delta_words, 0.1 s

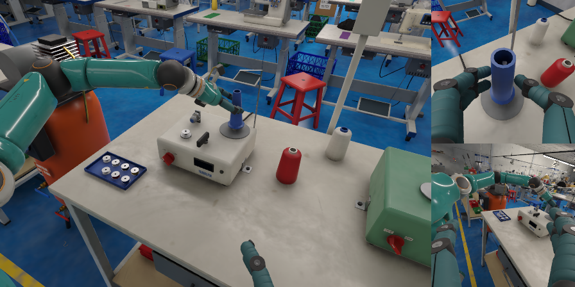R -14 294 112, -53 7 85, 82 -19 53, 126, tips 0 -75 146, 12 74 147, -12 74 147. L 69 406 705, 73 57 37, 44 2 -90, 33, tips 0 25 145, 12 -24 146, -12 -26 147. Camera 1419, 1 62 79, 100 -2 0

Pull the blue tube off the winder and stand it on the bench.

R right 0 L left 3 up 25 near 2 tipaway 2 tipright 3 close 15t500482494i500513496m500516496
